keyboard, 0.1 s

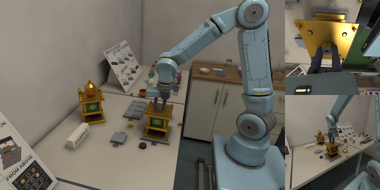R 104 435 731, -2 100 0, 100 2 1, 25. Base. Camera 590, 2 46 89, 100 -3 0

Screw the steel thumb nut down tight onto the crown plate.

> s2 e11 x10
